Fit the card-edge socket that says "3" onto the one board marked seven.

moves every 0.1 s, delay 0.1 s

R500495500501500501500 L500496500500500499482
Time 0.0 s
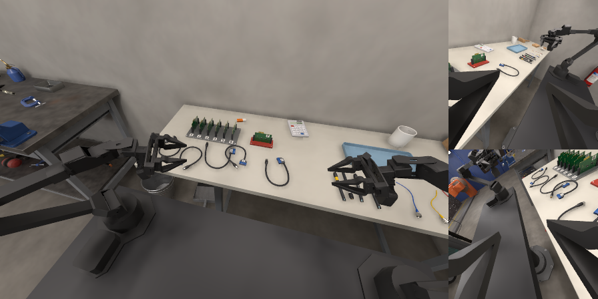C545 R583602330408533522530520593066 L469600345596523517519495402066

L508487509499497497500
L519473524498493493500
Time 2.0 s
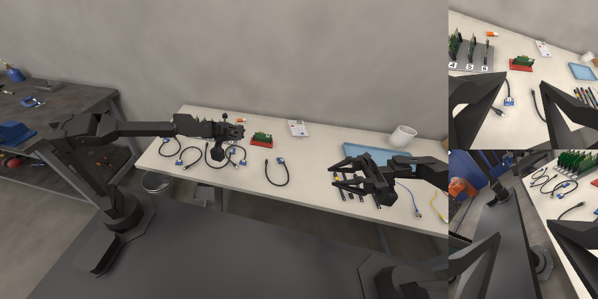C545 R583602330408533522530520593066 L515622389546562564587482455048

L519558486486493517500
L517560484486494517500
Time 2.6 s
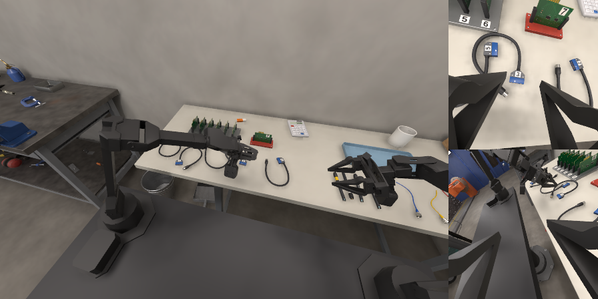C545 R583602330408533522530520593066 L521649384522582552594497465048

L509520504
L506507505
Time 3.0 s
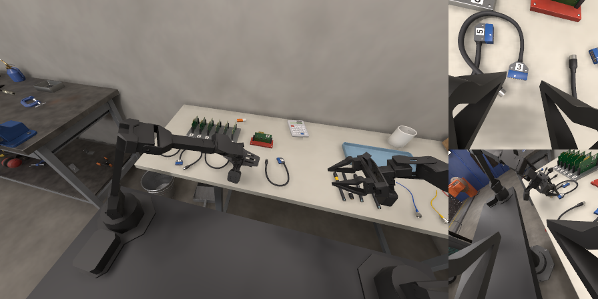C545 R583602330408533522530520593066 L521656384519585550594499466048

hold
L503497505501498499500
L501503508501495500500
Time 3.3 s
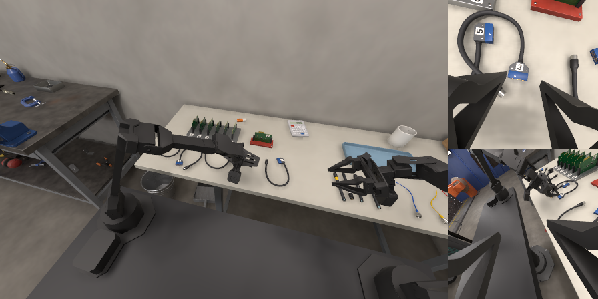C545 R583602330408533522530520593066 L522656384519585550594499466048

L499506510501494501500
L499506511502494501500
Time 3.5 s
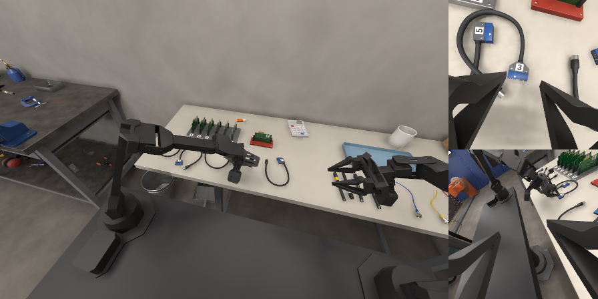C545 R583602330408533522530520593066 L521658385517585550595500468048

L500502509
hold
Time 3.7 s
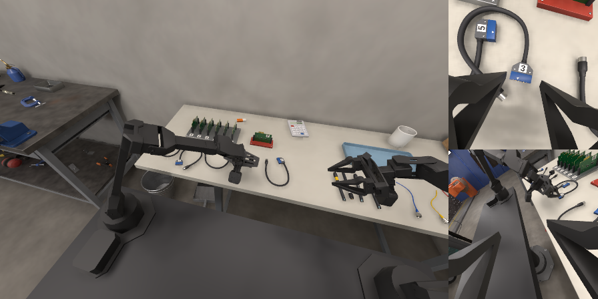C545 R583602330408533522530520593066 L521660386514585551596501471048

L503495505501499499500
L503494504501499499500
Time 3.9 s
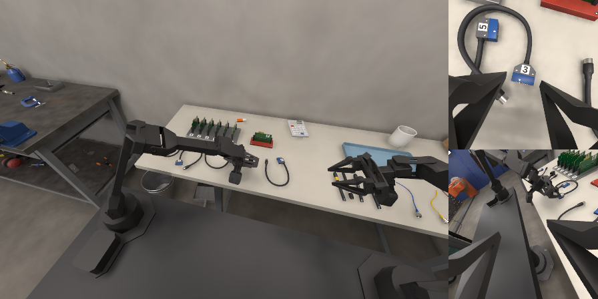C545 R583602330408533522530520593066 L520661386514585551596502472048

hold
hold
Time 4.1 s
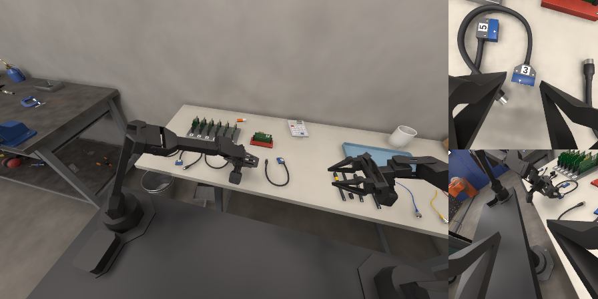C545 R583602330408533522530520593066 L520661386513585552596502472048

L503497501
L503504499500501499500
L503509497
